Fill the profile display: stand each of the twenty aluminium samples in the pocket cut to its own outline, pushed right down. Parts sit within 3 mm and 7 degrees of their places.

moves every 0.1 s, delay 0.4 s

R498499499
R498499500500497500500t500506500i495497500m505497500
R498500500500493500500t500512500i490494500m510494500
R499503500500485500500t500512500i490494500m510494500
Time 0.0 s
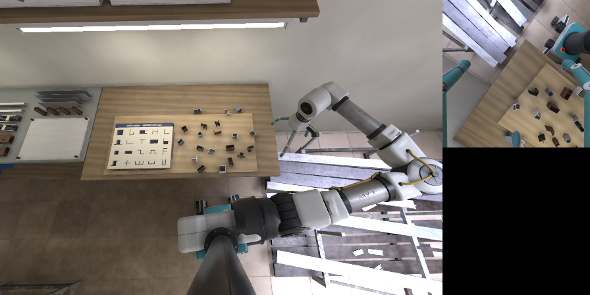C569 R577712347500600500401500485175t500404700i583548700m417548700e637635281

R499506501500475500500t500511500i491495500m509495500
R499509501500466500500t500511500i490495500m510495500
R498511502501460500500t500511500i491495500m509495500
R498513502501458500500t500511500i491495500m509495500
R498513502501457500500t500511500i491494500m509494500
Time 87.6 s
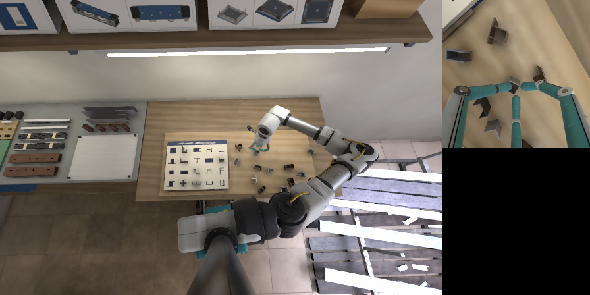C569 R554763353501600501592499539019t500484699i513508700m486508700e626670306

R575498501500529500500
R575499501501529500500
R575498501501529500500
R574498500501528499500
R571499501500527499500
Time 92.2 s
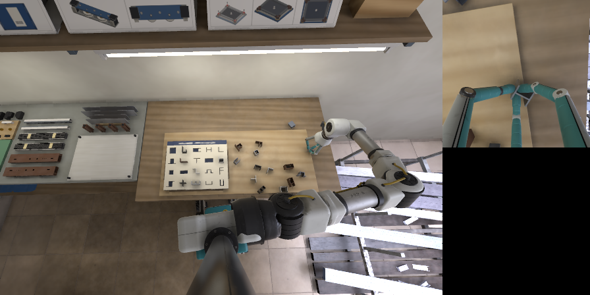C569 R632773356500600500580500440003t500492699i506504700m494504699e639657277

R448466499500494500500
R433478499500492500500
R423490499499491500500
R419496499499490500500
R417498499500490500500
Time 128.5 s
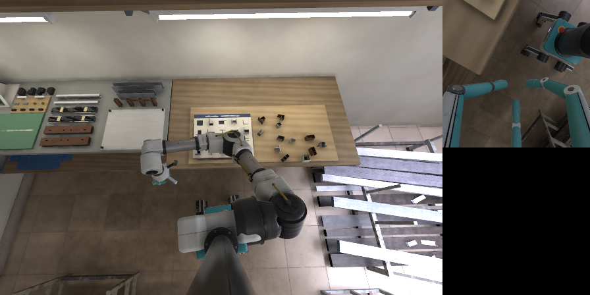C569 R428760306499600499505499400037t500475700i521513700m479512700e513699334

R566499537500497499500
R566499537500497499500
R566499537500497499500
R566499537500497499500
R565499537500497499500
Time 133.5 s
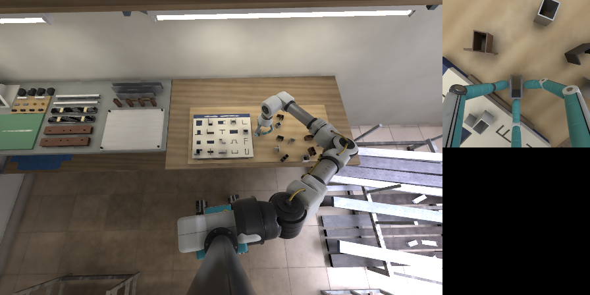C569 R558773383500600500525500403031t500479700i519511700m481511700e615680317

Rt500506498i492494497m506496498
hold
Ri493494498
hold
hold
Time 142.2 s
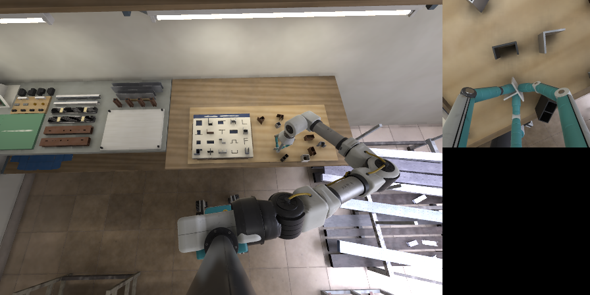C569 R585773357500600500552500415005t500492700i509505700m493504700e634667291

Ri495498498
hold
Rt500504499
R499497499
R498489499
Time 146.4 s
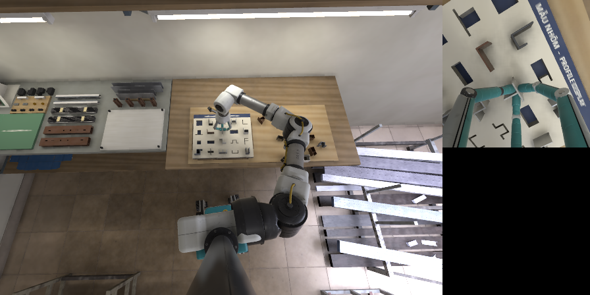C569 R500769387498600503585500553003t500493699i508505699m494504699e578683342

Rt500499500i501500500m499500500
Rt500499500i501501500m499501500
R499500499t500498500i502501500m498501500
Rt500497500i502501500m498501500
Rt500494500i505503500m495503500
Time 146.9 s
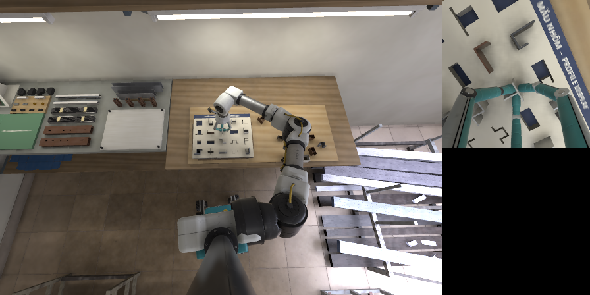C569 R500771387498600503585500553004t500492699i509505699m493504700e578684342

Rt500494500m495503500
Ri502501500
Rt500498500m498501500
hold
hold
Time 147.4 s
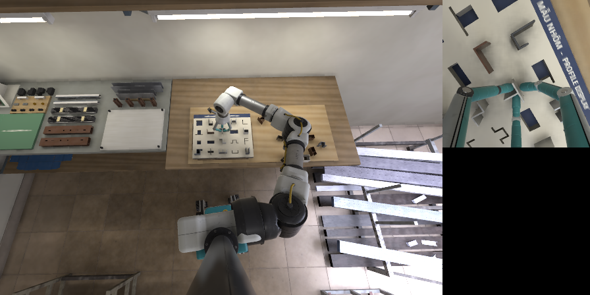C569 R500771387498600503585500553015t500487699i513508699m489507699e577684342

R499490499
R500481499
R503475500
R508476501t500497500i503501500m497501500
R520482505t500492500i508504500m493504500
R534490509t500492500m493504500
R550497514499499499500
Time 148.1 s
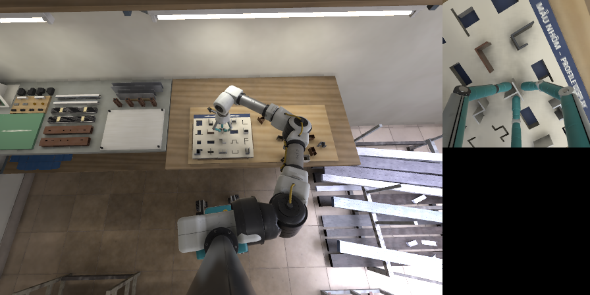C569 R500769387498600503585500553020t500484700i514508699m486508700e578683342

R560499517
R566499519
R568499520499499499500
R568498520
R568498520499499499500
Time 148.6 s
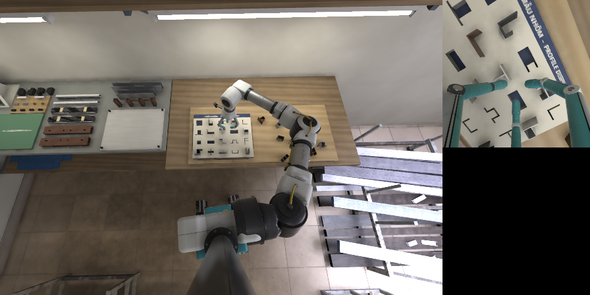C569 R511763390499600503584500554037t500475700i521512699m479512700e586679340

R567499520
R565499519499499499500
R555502516
R543505512
R526508507
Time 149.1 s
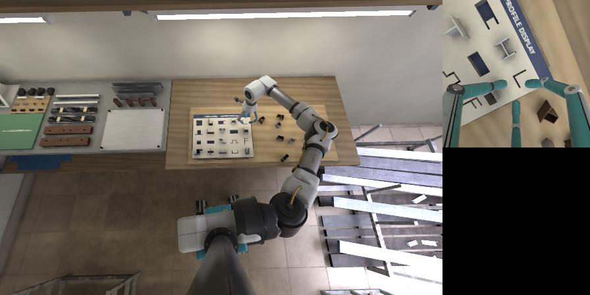C569 R539763399499600501584500555037t500475700i522512699m478512700e599676333

R513508503
R504505500
R500502499
hold
hold
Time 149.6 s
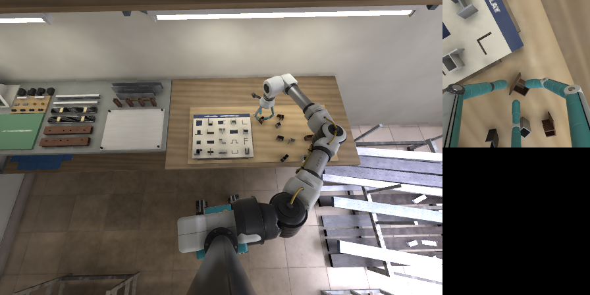C569 R562765406500600500583500556037t500475700i522512699m478512700e604675329

R498503499500499500500
R498506499
R498511499
R499513499
R499512499
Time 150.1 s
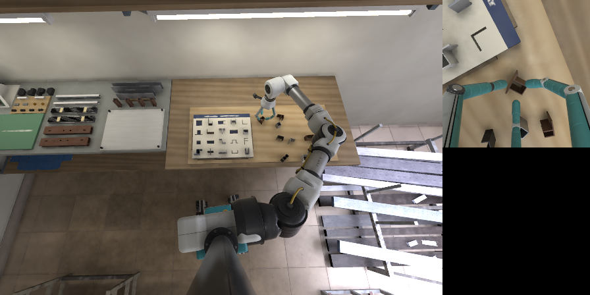C569 R563766407500600500583500556037t500475700i522512699m478512700e604676329

R500509499
R499504499
hold
hold
Rt500503500i497499500m503499500
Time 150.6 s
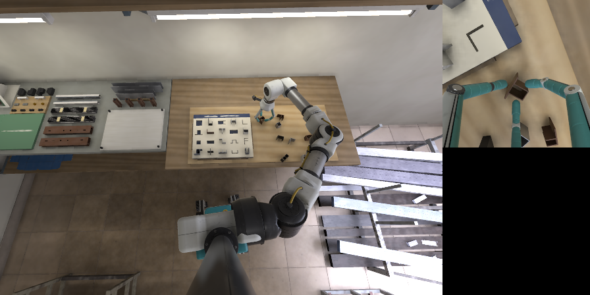C569 R563772407500600500583500556037t500475700i522512699m478512700e603678329

Rt500505500i496498500m505498500
Rt500505500i496498500m505497500
Rt500505500i496498500m504497500
Rt500505500i496498500m504497500
Rt500502499i498499499m503498499
Rt500503499i494497498m506497498
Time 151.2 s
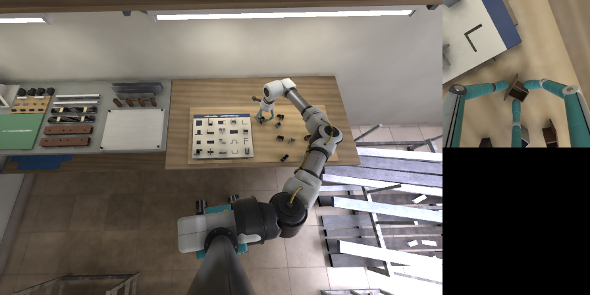C569 R563773407500600500583500556030t500479700i519511699m482511700e602678329

hold
Rt500504499i493496498m507497498
Rt500504499
hold
Ri494498498
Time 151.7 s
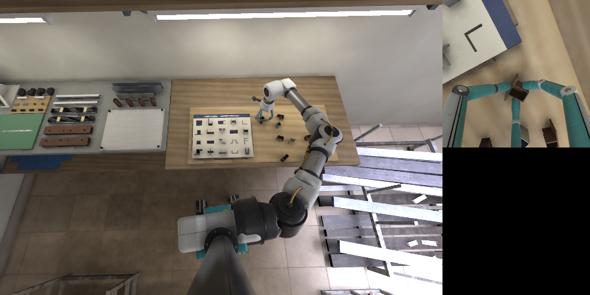C569 R563773407500600500583500556023t500483699i516509699m485508700e602678329

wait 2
R498490498
R495480497500499500500
R484466495500496500500
R471460492500492500500
R452466488500487500500
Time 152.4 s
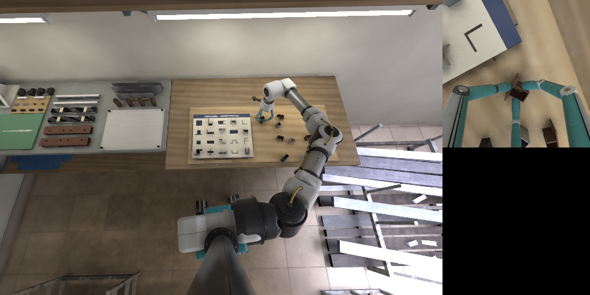C569 R563773407500600500583500556022t500484699i516509699m485508700e602678329

R438478484500483500500e483492515
R429490482500480500500e475499518
R425495482500479500500
R424498481500478500500
R424498481500479500500
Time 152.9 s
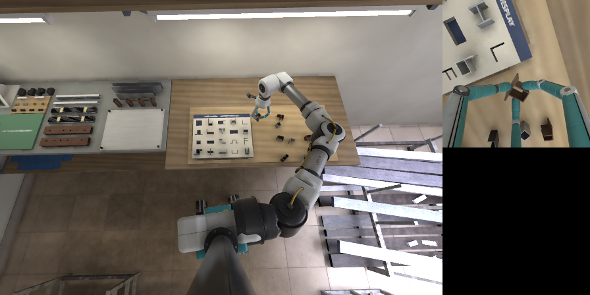C569 R551760404500600500576500565022t500484699i516509699m485508700e602674331

R424499480500479500500
R424499480500479500500i493499499m507497498
R424498480501479500500
R424498481501479500500
R424498481501479500500
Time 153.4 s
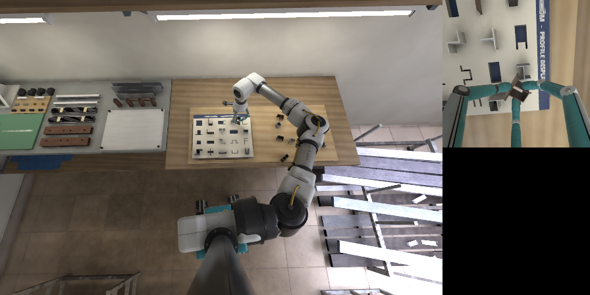C569 R520759397500600500552500585022t500484699i516509699m485508700e590675339

R425499481500478501500
R428499481500479501500
R434501482501481501500
R448508486501486500500
R463515490501490500500
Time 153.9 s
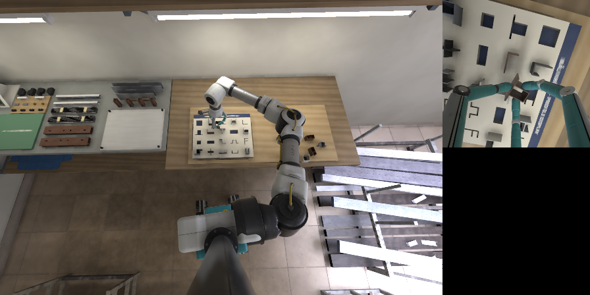C569 R488759388500600501523499597022t500484699i516509700m485508700e569676347

R480520494
R491518497
R498512498500499501500i493497498m508498498
hold
R500501499
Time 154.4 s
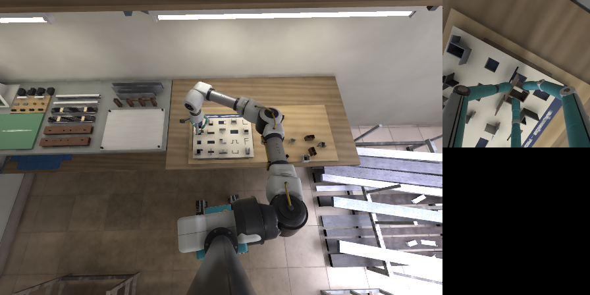C569 R465762383500600501500499600022t500484699i516509700m485508700e548678349

hold
hold
hold
hold
hold
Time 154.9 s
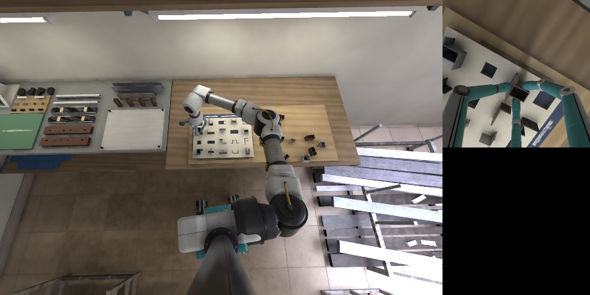C569 R464767382499600501498499600022t500484699i516509700m485509700e546681348

hold
R500500498
R500501498
R500503498
R499504499
R499503499
Rt500502500i492498498
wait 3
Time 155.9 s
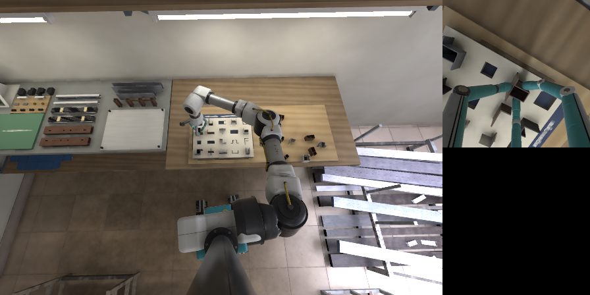C569 R464768382499600501498499600022t500484699i516509700m485509700e546681348

R499503499
R499507498
R499507498
R499505499t500501499i494499498m506498498
Rt500501500i498500500m502499500
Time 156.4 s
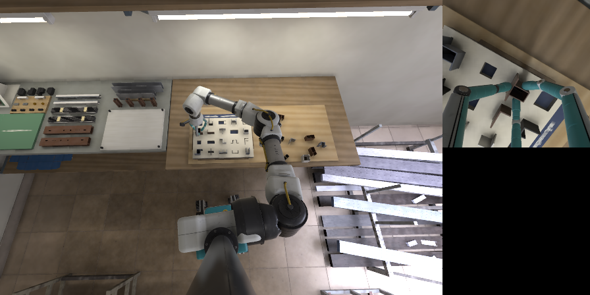C569 R464768382499600501498499600022t500484699i516509700m485509700e546682348

Rt500499500i501500500m500501500
Rt500499500i501501500m499501500
Rt500498500i502501500m498501500
Rt500497500i502502500m498502500
Rt500494500i504503500m496503500
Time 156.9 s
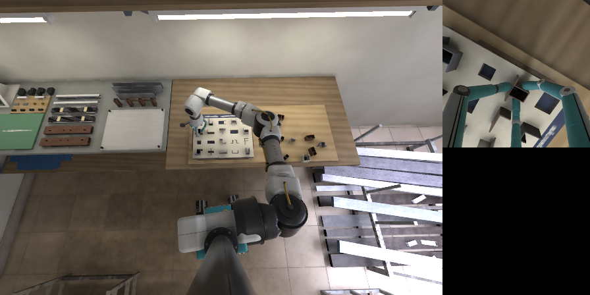C569 R464771382499600501498499600022t500484699i516509700m484509700e546683348

Rt500494500m496503500
hold
hold
hold
hold
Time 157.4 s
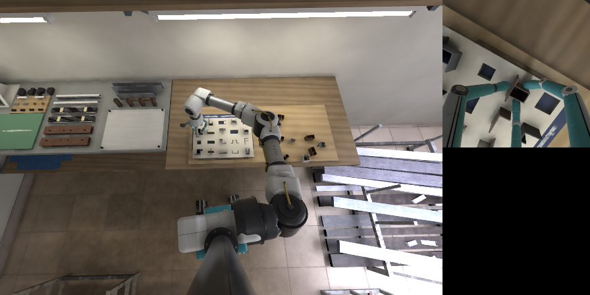C569 R464771382499600501498499600031t500479699i519511700m481511700e546683348

R499490498
R500482498
R503476499500501499500
R509478500500503499500t500498500i502501500m498501500
R523485502500507499500
R539492504500511500500
R557497505500515500500
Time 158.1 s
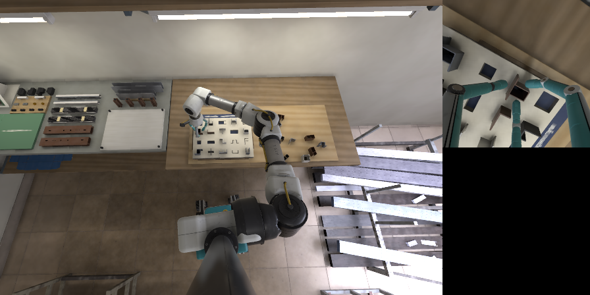C569 R464768382499600501498499600037t500475699i521513700m478513700e546682348

R569499506500518500500
R575499507500520500500
R577499507499520500500
R577499508499520500500
R577499507499520500500
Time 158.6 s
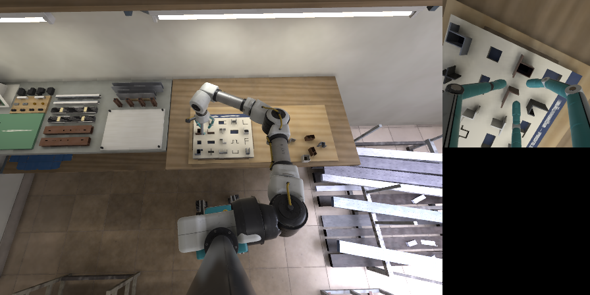C569 R476763384500600502510498600041t500473699i523514700m477514700e558679348

R577499507499521499500
R577498507499521499500
R577498507500521499500
R577499507500520500500
R577499507500520500500
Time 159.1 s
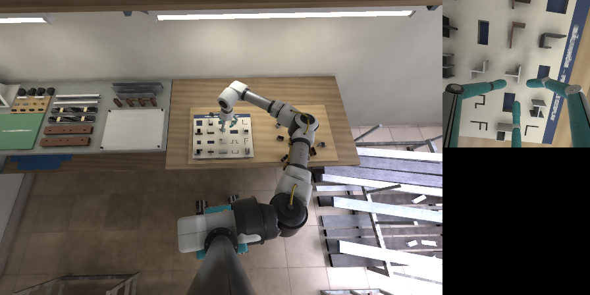C569 R509763388499600501538499592041t500473699i523514700m476514700e585677341

R577499508500520500500
R577498508500521499500
R577498507500521499500
R575498507500520500500
R573499507500519500500
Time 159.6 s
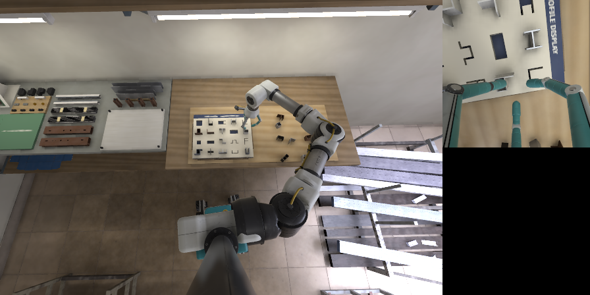C569 R542763391500600501565500576041t500473699i523514700m476514700e605674329

R563502506500517500500
R549506504500513499500
R530508502500508499500
R515508501
R505505499
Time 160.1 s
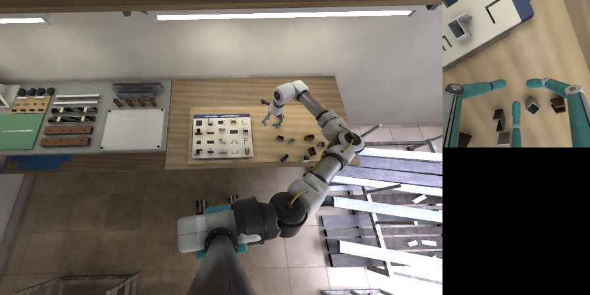C569 R575763396500600500585500553041t500473699i523514700m476514700e617672318

R500502499
hold
hold
hold
hold
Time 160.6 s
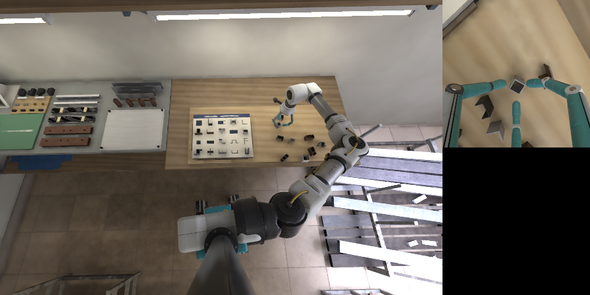C569 R589766397500600500591500542041t500473699i523514700m476514700e619672315

hold
R498498499
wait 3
R499502498
R499506498
R499511498
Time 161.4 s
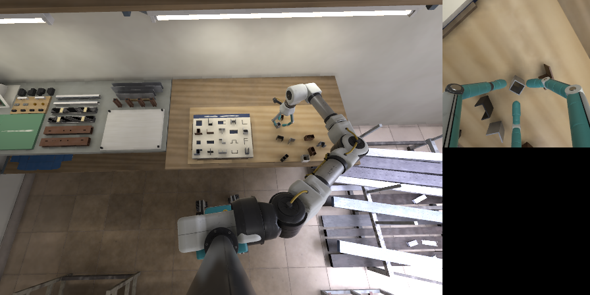C569 R588767397500600500591500542041t500473699i523514700m476514700e619672315

R499513499
R499512499
R499509499
R499505498
hold
hold
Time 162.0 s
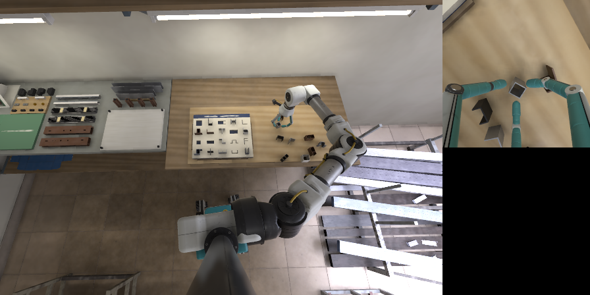C569 R588771397500600500591500542041t500473699i523514700m476514700e618673316

Rt500503500i497498500m503498500
Rt500508500i492495500m508495500
Rt500512500i489493500m511493500
Rt500503500i498499499m502499499
Rt500502498i494497497m506497497
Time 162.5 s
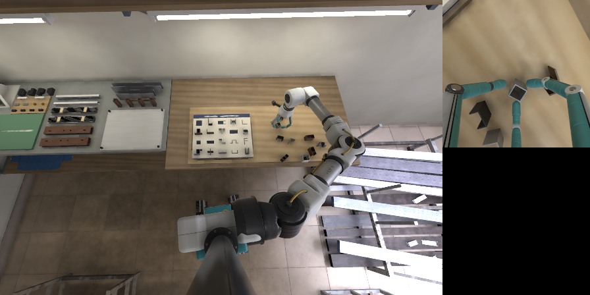C569 R588773397500600500591500542041t500474699i523514700m477514700e617675316

hold
Rt500504499i492496498m508496498
hold
hold
Ri492498498
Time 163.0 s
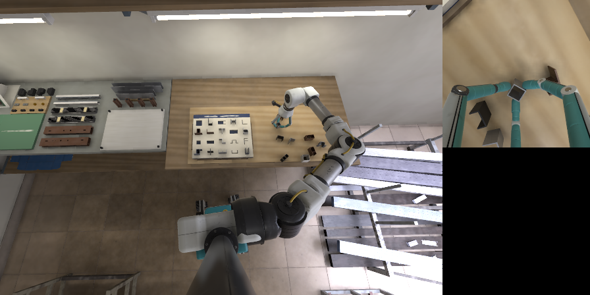C569 R588773397500600500591500542025t500483698i517509699m483509699e618675316

hold
hold
R498489499m508498498
R495479498500501500500
R484466496500502500500
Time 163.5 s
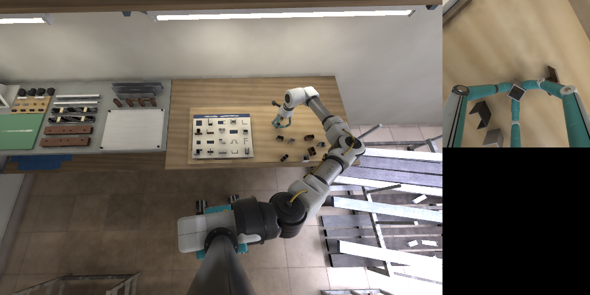C569 R588773397500600500591500542024t500483699i517508699m483508699e617675316

R471460492500503500500
R454466488500504500500
R441478485500505500500
R431490483500506500500
R427495482500507500500e483504518
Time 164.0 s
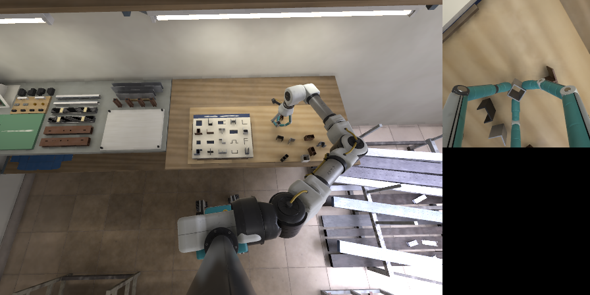C569 R585766396500600500591500541024t500484699i517509699m483509699e618673316

R426498481500507500500e479505521
R426498481500507501500
R427499481499506501500
R427499482499506501500
R427499482500507500500
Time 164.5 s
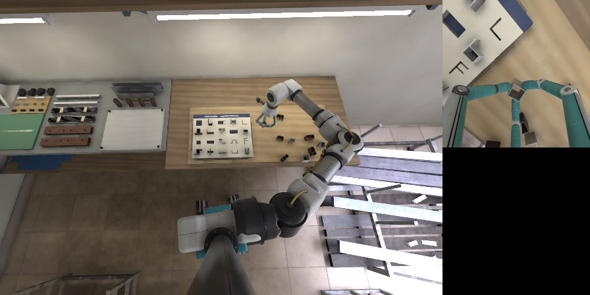C569 R559759390500600501594499533024t500484699i517509699m483509699e615672320

R426498482500507500500
R427498481500507500500
R426499481500507501500
R427499481501507501500
R427499481501507500500
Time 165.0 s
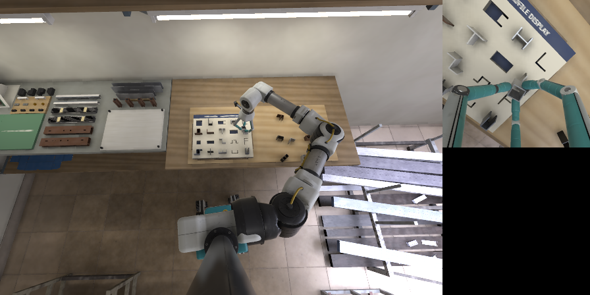C569 R528759382500600500597500523024t500484699i517509699m483509699e602675331

R427499482501506500500
R426499482500506500500
R428499482500506501500
R430500482501507501500
R441508484501506501500
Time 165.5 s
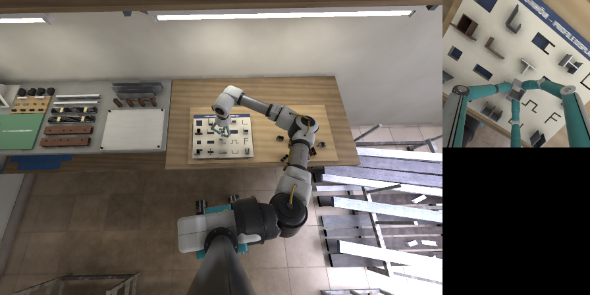C569 R497759375500600501599500513024t500484699i517509699m483509699e582680341

R453516487501504500500
R471520492500502500500
R484518496
R495512498
Rt500502500m509498498
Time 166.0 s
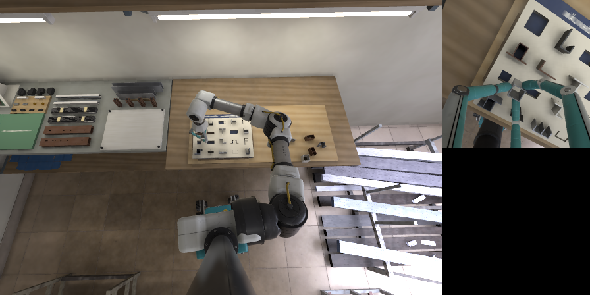C569 R469760368499600501600501504024t500484699i517508699m483509699e558683347

hold
R499499499
hold
R499499499500501500500
R499500499
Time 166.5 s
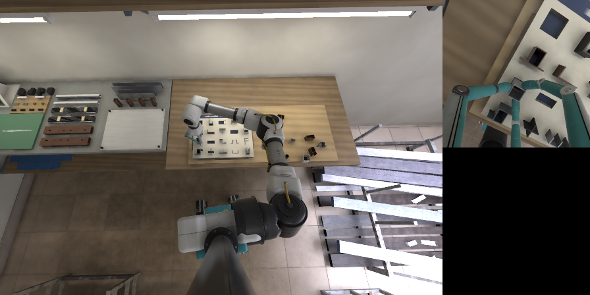C569 R464767367499600501600501503024t500484699i517508699m483509700e551687346

R499501499
R499503499500501500500i492498498
R499504499
R499504499
hold
hold
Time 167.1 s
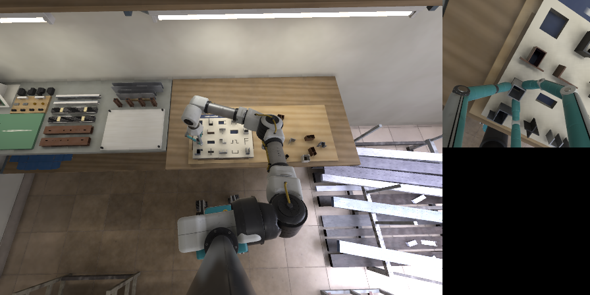C569 R464767367499600501600501502024t500484699i517508699m483509700e551687346

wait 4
R500499499
hold
hold
R500503498
R500507498
R500507498
R499505499i494499498m506498498
R499502499t500501500i498500500m502499500
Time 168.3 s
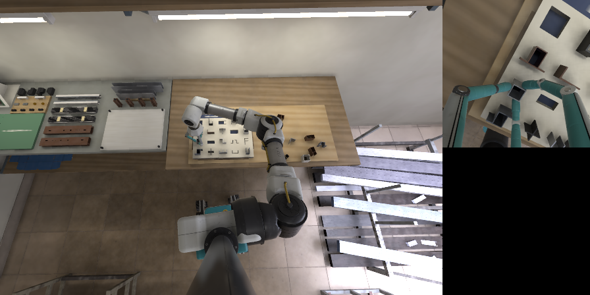C569 R464769367499600501600501501024t500484699i517509699m483509700e551688346

Rt500499500i501500500m499500500
Rt500498500i501500500m499501500
Rt500497500i501501500m498502500
Rt500497500i502502500m498502500
Rt500494500i504503500m496503500
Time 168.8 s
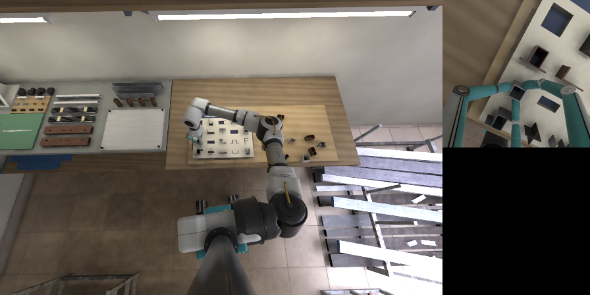C569 R464771367499600501600501501024t500484699i517509699m483509700e550689345

Rt500493500i504503500m496503500
hold
hold
Ri500501500
hold
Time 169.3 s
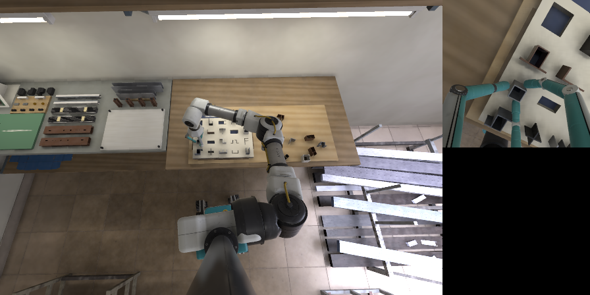C569 R464771366499600501600501501033t500479699i521511700m480511700e551689345

hold
R499490499
R501482499
R508476500500504500500
R519478500500510500500t500502501i497498500m503498500
R538484502500519500500t500507501i492495500m508495500
R555492503500527500500t500503500i498499499m502499499
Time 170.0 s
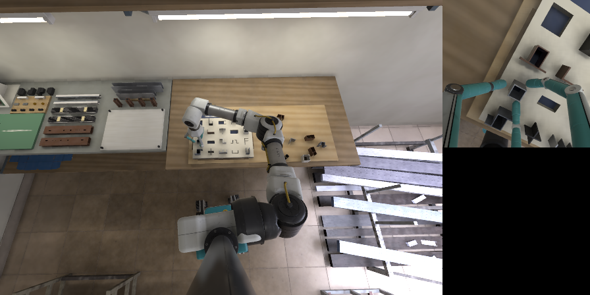C569 R464770366499600501600501501041t500474699i523513700m477513700e551689345

R570497505500534500500t500506498i493496498m508496498
R577499505499538500500t500504500i498499500m503499500
R581499506499540500500i497499501m503498501
R581499505499541499500t500503501i498499501m501499501
R581499505499541499500t500504499i495497499m505497499
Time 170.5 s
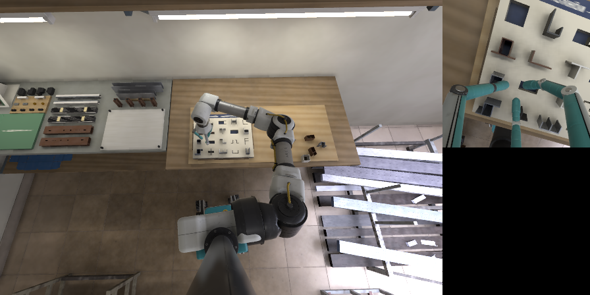C569 R478763368499600501597501477030t500478700i518510699m482510699e563686345

R581498505500540499500t500502500i499499500m501499500
R581499505500540499500
R581499505500540499500
R581499505499540500500
R581498506499540500500
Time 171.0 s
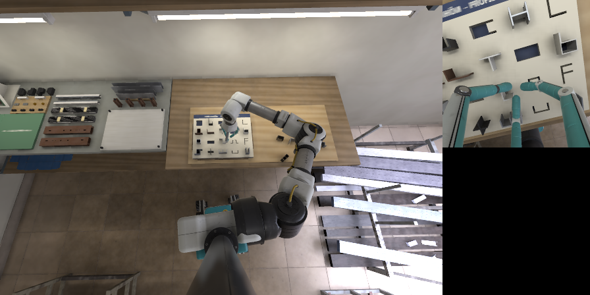C569 R513763371499600501567501426016t500485699i512507699m488507699e591685335

R581498505499541500500
R581498505500541499500
R580499505500540499500
R578499505500538499500
R566502504500533500500
